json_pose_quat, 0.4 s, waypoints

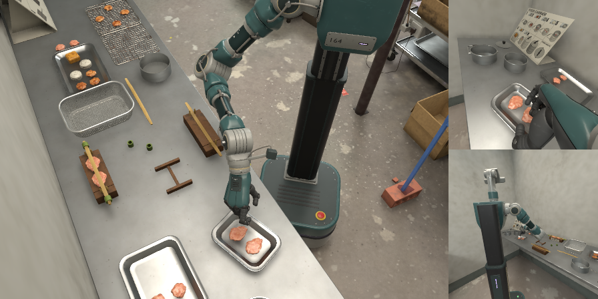R 523 -175 81, 7 39 -92, 99 -17 0, 25, tips 16 19 107, 17 75 108, 6 43 74, -10 40 66, -21 39 60. Base. Camera 1094 -134 1134, -59 -13 -80, -21 98 -1
{"arm": {"position": [0.523, -0.175, 0.081], "rotation": [0.130, -0.749, -0.631, -0.154], "gripper": 0.025, "thumb": [0.016, 0.019, 0.107], "index": [0.017, 0.075, 0.108], "middle": [0.006, 0.043, 0.074], "ring": [-0.010, 0.040, 0.066], "little": [-0.021, 0.039, 0.060]}, "base": [0.000, 0.000, 0.000]}

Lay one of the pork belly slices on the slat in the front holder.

{"arm": {"position": [0.556, -0.202, 0.059], "rotation": [0.057, -0.633, -0.771, -0.046], "gripper": 0.027, "thumb": [0.015, 0.017, 0.107], "index": [0.017, 0.076, 0.107]}}
